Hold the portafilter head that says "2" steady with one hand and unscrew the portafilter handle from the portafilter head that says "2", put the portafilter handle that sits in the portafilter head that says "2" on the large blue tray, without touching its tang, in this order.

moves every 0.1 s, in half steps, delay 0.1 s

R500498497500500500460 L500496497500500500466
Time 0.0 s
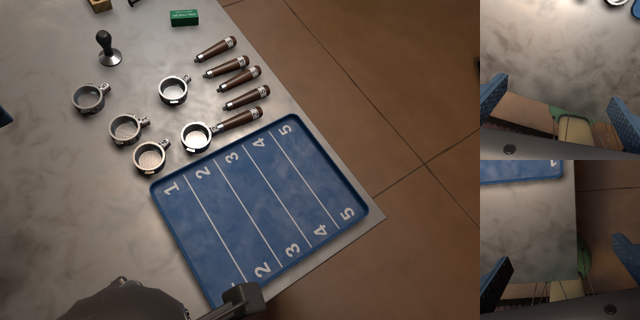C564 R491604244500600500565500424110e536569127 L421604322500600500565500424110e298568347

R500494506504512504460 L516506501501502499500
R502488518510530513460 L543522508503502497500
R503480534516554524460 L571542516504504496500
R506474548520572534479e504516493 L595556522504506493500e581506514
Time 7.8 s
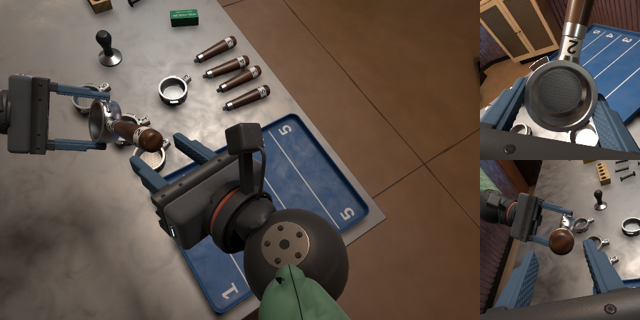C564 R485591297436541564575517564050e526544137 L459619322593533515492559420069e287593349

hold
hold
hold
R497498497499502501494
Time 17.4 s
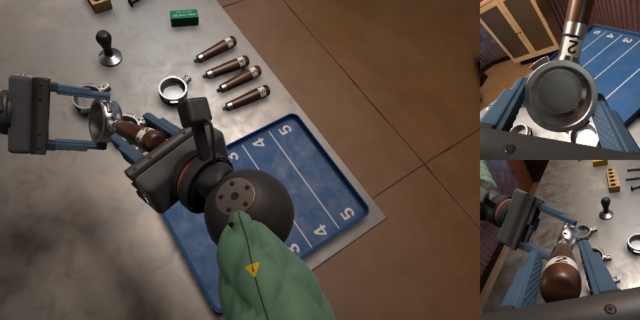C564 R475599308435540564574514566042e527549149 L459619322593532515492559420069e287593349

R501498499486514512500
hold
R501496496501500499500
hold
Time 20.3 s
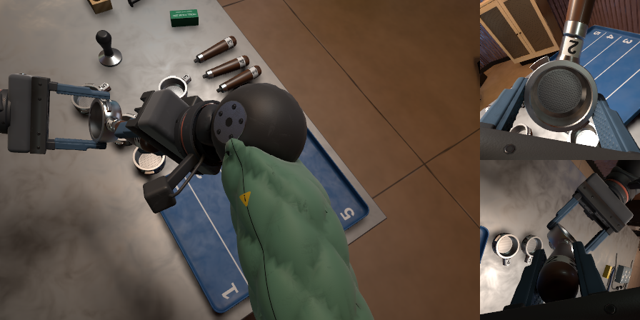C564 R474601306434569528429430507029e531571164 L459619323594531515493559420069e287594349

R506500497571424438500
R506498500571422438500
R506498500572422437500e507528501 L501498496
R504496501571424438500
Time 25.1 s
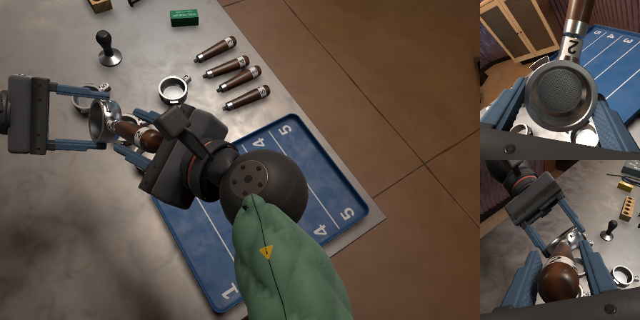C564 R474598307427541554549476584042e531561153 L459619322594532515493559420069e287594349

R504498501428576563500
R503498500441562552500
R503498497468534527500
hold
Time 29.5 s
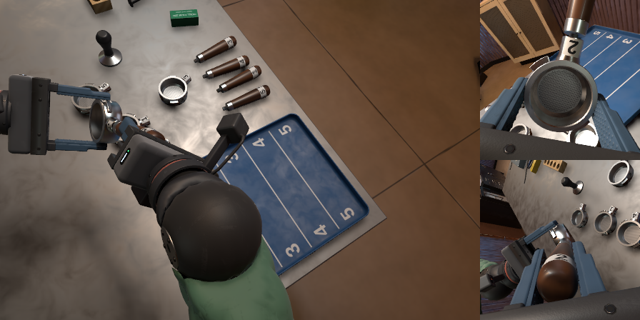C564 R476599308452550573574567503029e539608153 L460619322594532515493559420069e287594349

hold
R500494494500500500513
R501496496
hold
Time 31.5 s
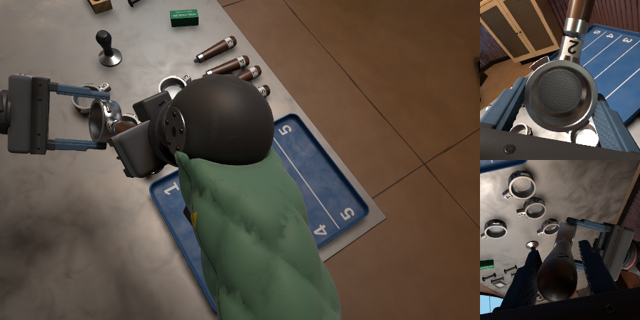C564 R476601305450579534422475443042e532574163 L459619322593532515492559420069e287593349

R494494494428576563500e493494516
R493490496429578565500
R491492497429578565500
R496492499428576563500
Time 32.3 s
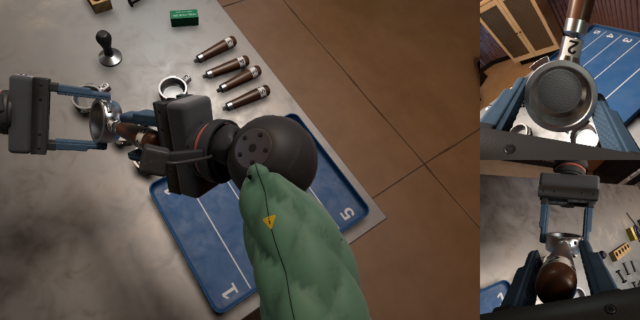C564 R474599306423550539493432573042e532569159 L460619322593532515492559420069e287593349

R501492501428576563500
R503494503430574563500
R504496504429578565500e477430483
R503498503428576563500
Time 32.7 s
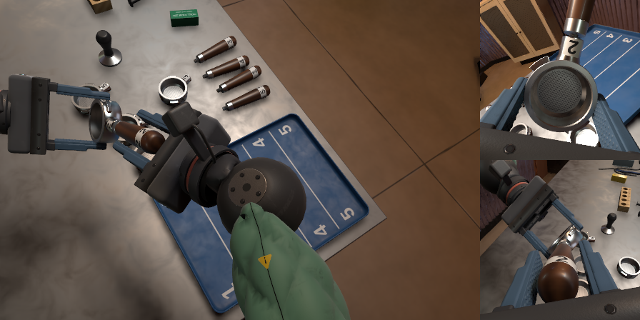C564 R474598307428540558558487581042e531560151 L459619322593532515492559420069e287593349

R501496501433570558500
R501498499460544536500
R503498497
R504500496499502501500
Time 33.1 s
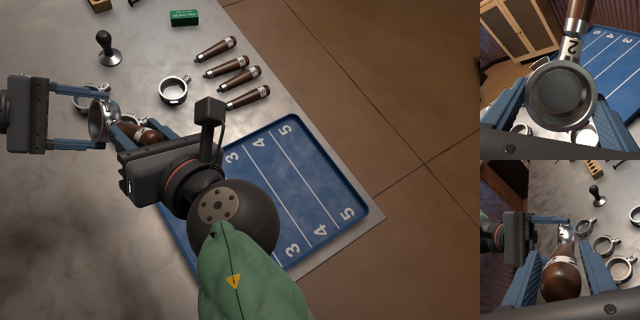C564 R474598308441542569580536548042e523542148 L459619322593532515493559420069e287593349

hold
hold
hold
hold
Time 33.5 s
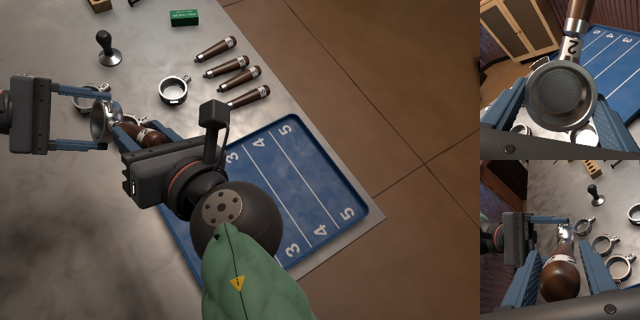C564 R475598308441542569580536547042e523542148 L460619322593532515492559420069e287593349

hold
R500496497
R500496497
hold
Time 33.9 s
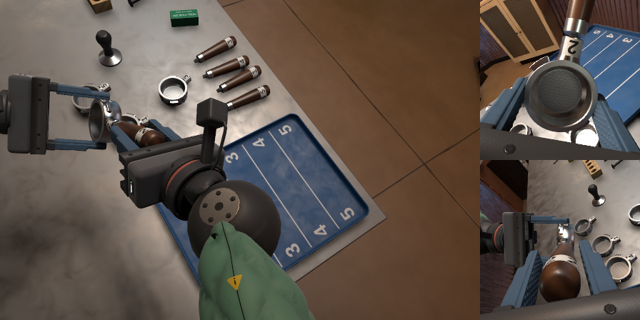C564 R475598308441542569580536547042e523542148 L459619322593532515492559420069e287593349

hold
R499496496500500500460
R499496496500500500460
R499498496500500500460
R500498497500500500470
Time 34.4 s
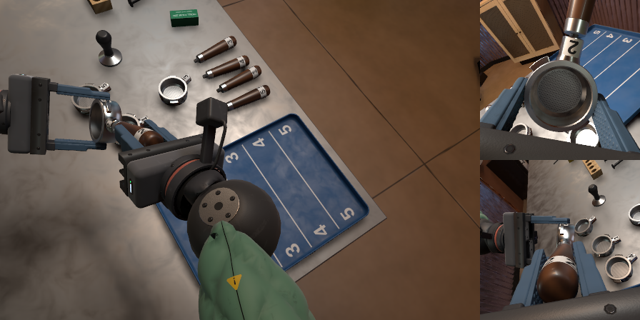C564 R475598308441542569580536547029e523541148 L459619322593532515492559420069e287593349

R500498497506492494500
R496496496531466471500
R494496492557438450500
R496498490571426438500
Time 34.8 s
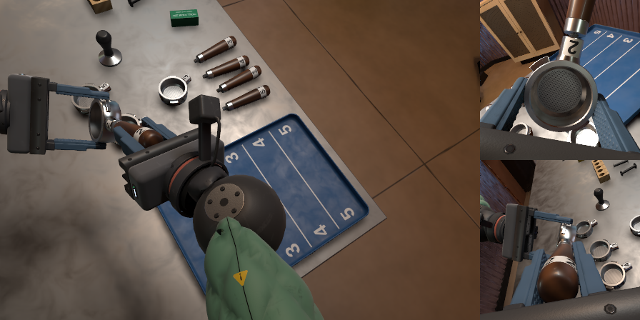C564 R474598308436541565575518563029e525545148 L459619322593532515493559420069e287593349

R496498490575422436500
R496498490575422436500e519582549
R494498492574424438500
R494498492571424438500
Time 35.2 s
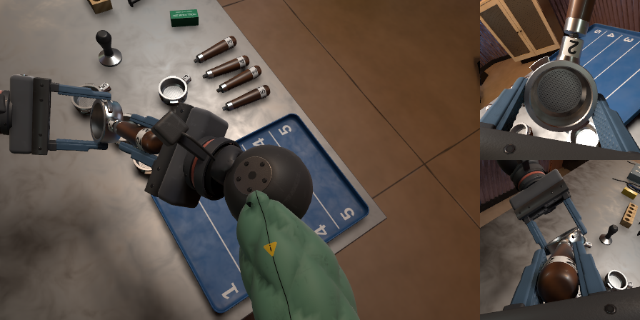C564 R474598306423545546524453585029e532564154 L460619323593532516493559420069e287593349

R497500492572424437500
R501502493574424438500
R504504493573424439500e495524543
R506502494575422436500e494514535
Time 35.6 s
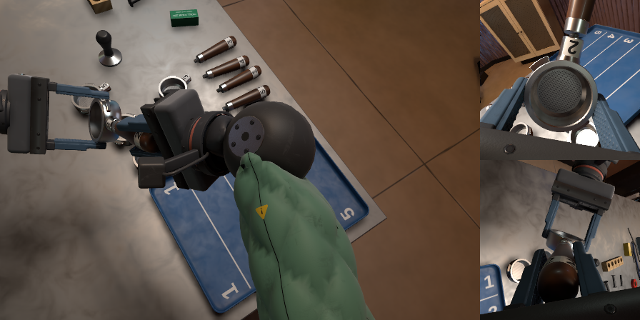C564 R474600305426560531456422545029e532571161 L459619323593532516493559420069e287593349

R503500497574422438500
R503500497574422438500
R504498499572422437500
R506498500572422437500e503518506
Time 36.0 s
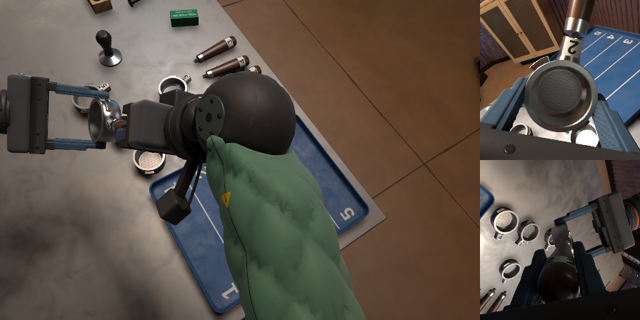C564 R475601305442576529419449472029e531573165 L459619323594531515493559420069e287593349

R504498501571422438500
R504496501571422438500
R503494503574422438500e513540487
R501492501571422438500
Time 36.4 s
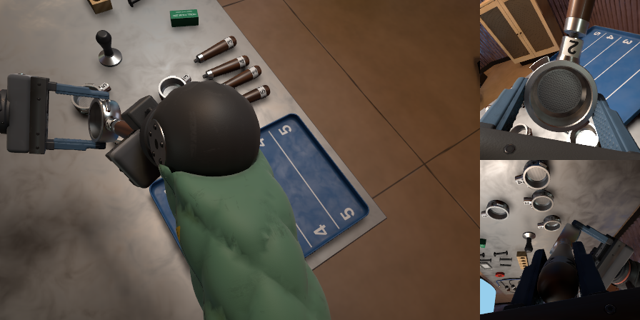C564 R477601306459581543441513420029e533576163 L459618323594531515493559420069e287593349

R501492501572422437500
R501490501572422437500e517568480
R500490500572422437500e514570483
R499488499565428441500e512574484
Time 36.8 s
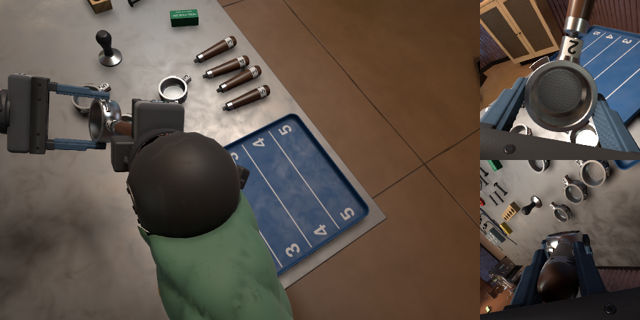C564 R477600307465570562506568427029e536586157 L459618322594532515492559420069e287593349

R497488497564430442500e510582490
R497488497561434445500e506582497
R497490497557438450500e504582501
R497492497549448458500
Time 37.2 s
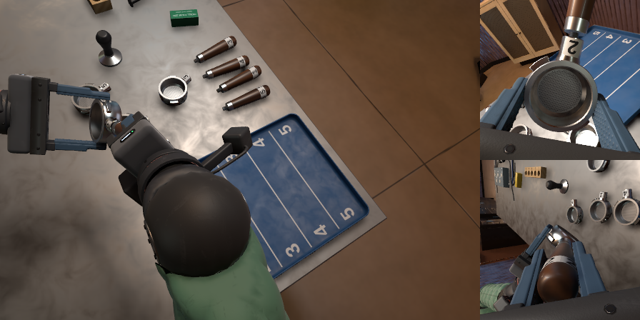C564 R477599308458555572562575478029e538600153 L460619322594532515492559420069e287593349

R499492496529470475500
hold
hold
R500494494501500501500
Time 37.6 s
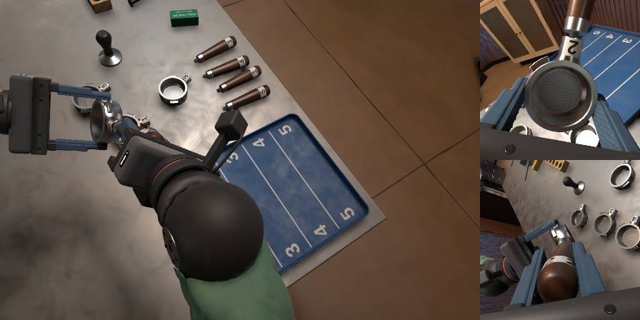C564 R476598308452550572575566504029e538609153 L460619322594532515492559420069e287593349

hold
R501494496
R501494496501500501513
hold
hold
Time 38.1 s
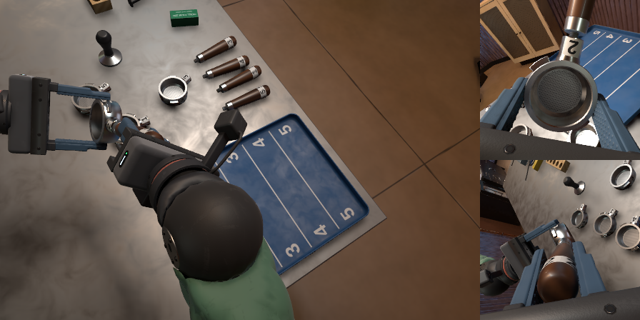C564 R476598308452550572575566504029e538609153 L460619322594532515492559420069e287593349

hold
R499498496493508507500
R500500497474528525500
R501500496454548542500
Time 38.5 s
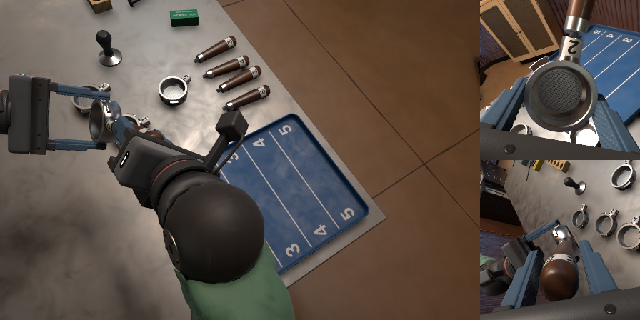C564 R476598308452550573574567502042e539609153 L459619322593532515492559420069e287593349

R501500496443560550500e495424514
R503502494439564552500
R501502493437566553500
R503504491432574559500
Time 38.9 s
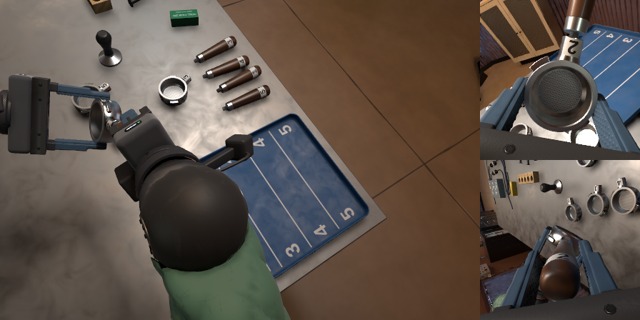C564 R477599308462562569540578452042e538594154 L459619322593532515493559420069e287593349

R501502490429576562500e484442537
R498502490428576563500e482446538
R497500492428576563500e482456538
R496500490428578563500
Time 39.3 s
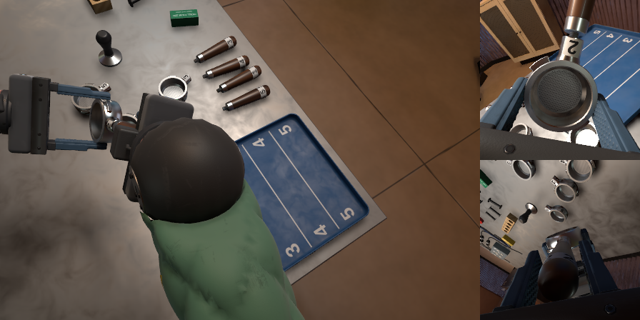C564 R477600306463577553473546415042e535581159 L460619322593532515492559420069e287593349

R496496490428578563500
R496496490428578563500
R493494493428578563500e489490528
R493494493429576565500e492490520
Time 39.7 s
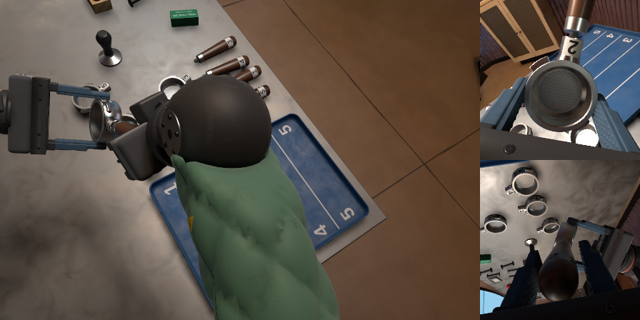C564 R476600305451580535424480439042e532574164 L459619322593532515492559420069e287593349

R493494493429578565500e496498513
R494492494428576563500e499504507
R494492497428576563500e501506501
R494490500430576563500e503502494
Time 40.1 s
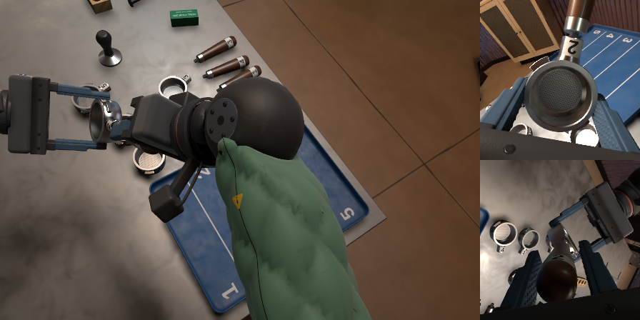C564 R475600305433569528430429508042e532572164 L459619322593532515492559420069e287593349

R494492500429578565500e504498484
R497492500428576563500
R499490501428576563500
R500492503430576563500
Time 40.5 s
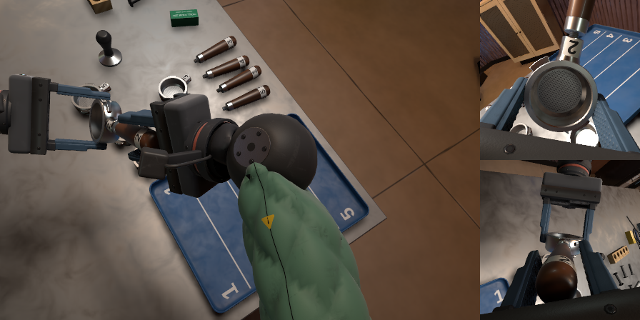C564 R474599306423551537488430571042e532569158 L460619322593532515492559420069e287593349

R501494504430576563500
R503494503429576562500e484440479
R503494503429576562500
R503496503429576562500
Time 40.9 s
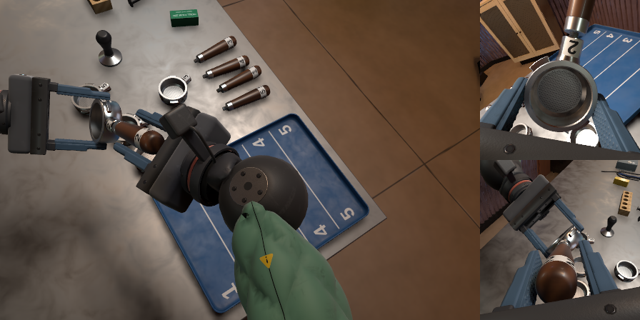C564 R474598307428540556555483582042e531560151 L460619322593532515492559420069e287593349

R504500501439566555500
R504498499465536530500
L500496497
hold
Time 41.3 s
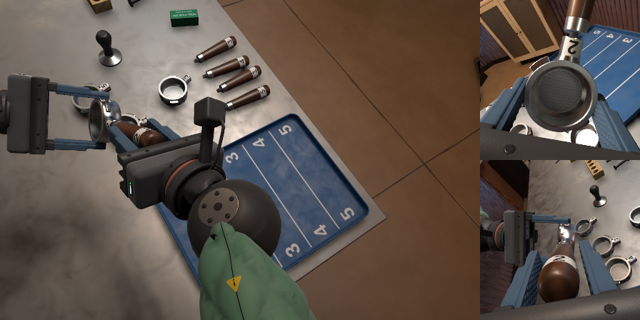C564 R475598308440542568580535548042e524543148 L459619322593532515493559420069e287593349

hold
hold
R496494496500500500460
R497494497500500500460
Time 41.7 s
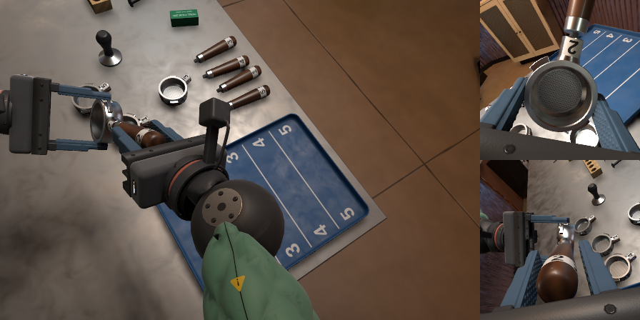C564 R476598308440542568580536548042e524543148 L460619322593532515492559420069e287593349

R500496497500500500464
R500498497
R500498497504498499500
R497496494525476480500
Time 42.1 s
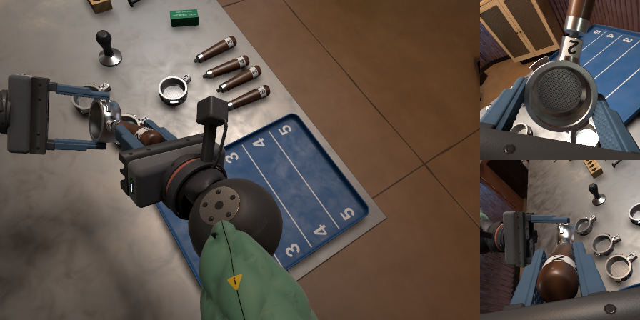C564 R475598308440542568580536547029e524542148 L459619322593532515493559420069e287593349

R494494492552446455500
R494498492568428441500e542608532
R497500492573424439500e532600539
R494498492574424438500
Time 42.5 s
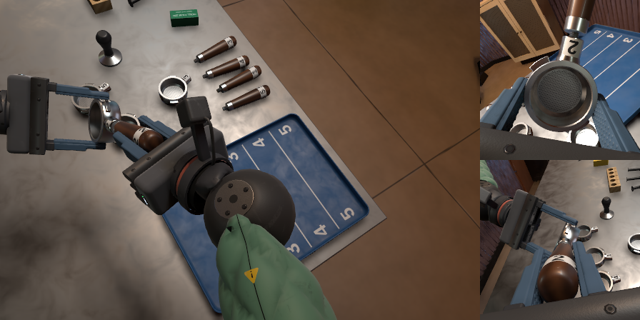C564 R474598307431541560565498576029e529555150 L459619322593532516493559420069e287593349

R494498492572424437500
R494498492572424437500
R497500492573424439500
R500502492575422436500e498538548
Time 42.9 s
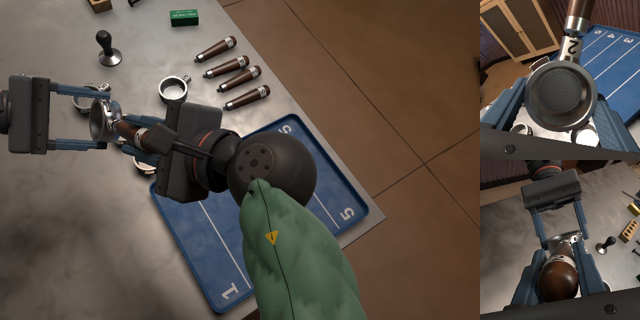C564 R474598306423549541503439579029e532568157 L459619323593532516493559420069e287593349

R504504493574424438500
R503502494574424438500e494516538
R504502496574424438500
R503500497574424438500
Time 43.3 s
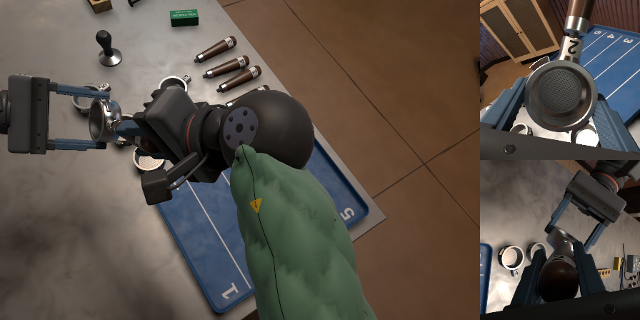C564 R475600305430565528439424524029e532572164 L459619323594532515493559420069e287593349

R504500499574422438500
R506498500572422437500e502518510
R504498501572422437500
R504496501571424438500
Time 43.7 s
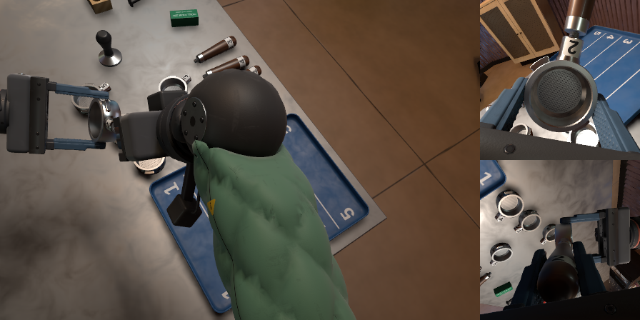C564 R476601305448579532419466451029e532574165 L459619323594531515493559420069e286593349

R503496503572422437500e511536488
R503494503571422438500
R501492501572420437500
R501490501571422438500e514558483
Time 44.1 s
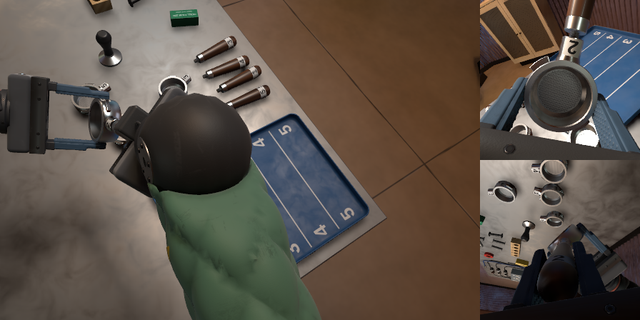C564 R477600306463579549459533415029e534580160 L459619322594532515493559420069e287593349

R500490500572422437500
R499488499567426439500
R499488499564430442500
R497490497560434447500e506580497
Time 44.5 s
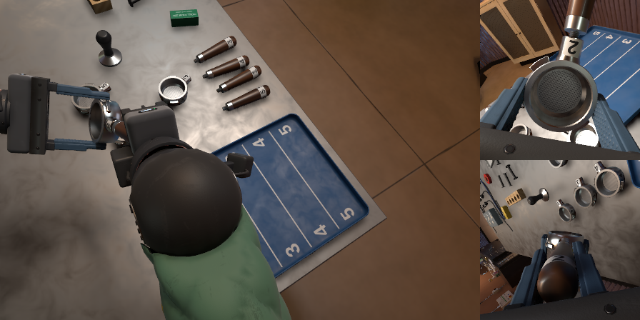C564 R477599307464566566527575440029e538592155 L459618322594532515492559420069e287593349

R497490497559436448500e504580499
R496490496554444452500e500576503
R497492494536462468500
R499494496
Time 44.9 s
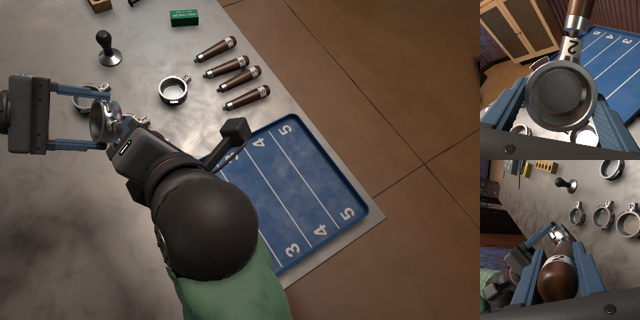C564 R477598308454552572571570495029e539607153 L460619322594532515492559420069e287593349

hold
hold
R501494496501500501513
hold
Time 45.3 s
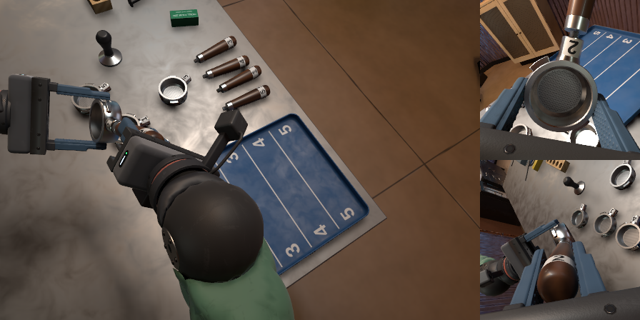C564 R476598308452550572575566504029e538609153 L459619322594532515493559420069e287593349

hold
hold
R499498496497502503500
R499500496480522517500
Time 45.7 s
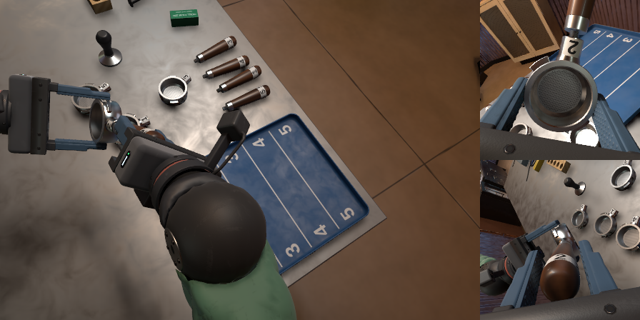C564 R477598308452549573575566504042e538610153 L459619322593532515492559420069e287593349

R501500496460544536500
R501500496446556548500
R501502496440562553500e493430519
R503502494437568556500
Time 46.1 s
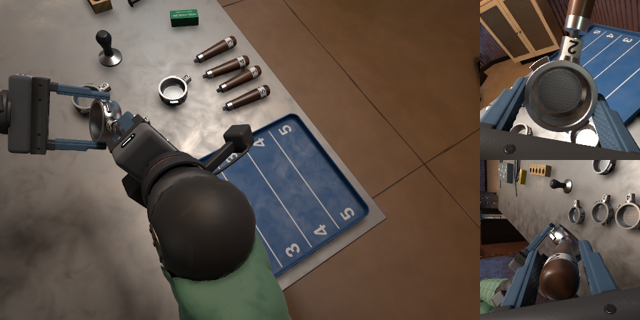C564 R477598307459557571556578470042e538601153 L459619322593532515492559420069e287593349

R503502491433572558500
R501502490430574561500e485442536
R498502490428576563500e482442538
R498500490428576563500
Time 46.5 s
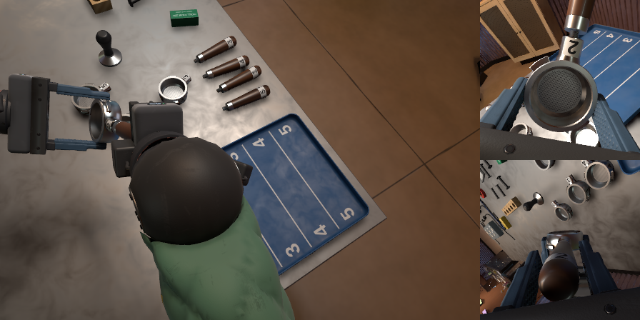C564 R477600307464572559496562422042e536586157 L459619322593532515492559420069e287593349

R496500490429576562500
R496498490428578563500
R494496492428578563500e486482534
R494496492428578563500e488484530
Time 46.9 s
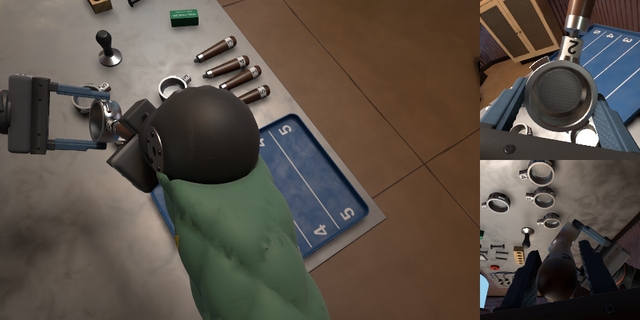C564 R477600305456580540435503424042e533577162 L459619322593532515492559420069e287593349

R491494492429574562500e491490524
R493492493429576565500e496502516
R493492496430576563500e499504507
R494492497428578563500e501506499
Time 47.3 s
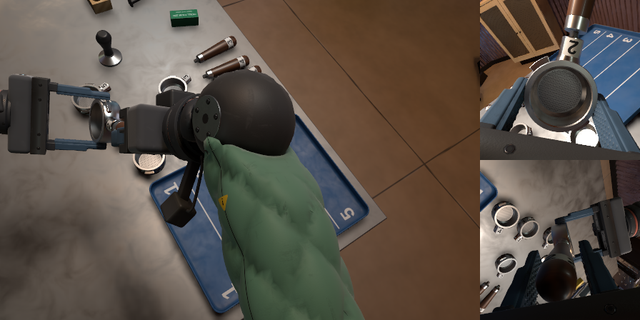C564 R475600305439574528421441482042e532573165 L459619322593532515492559420069e287593349

R496490499429576562500e501500496
R497490500430576563500e504500487
R497492500430576563500e504494482
R499494501429576565500e502488477
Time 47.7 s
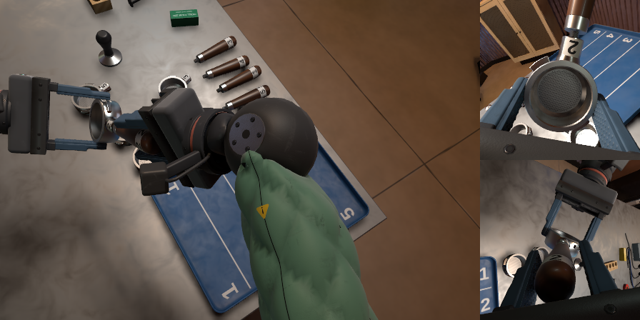C564 R474598305425557533465423553042e532571161 L459619322593532515492559420069e287593349

R499492501430574563500
R500492503428576563500
R501494504428576563500
R503496503429576562500
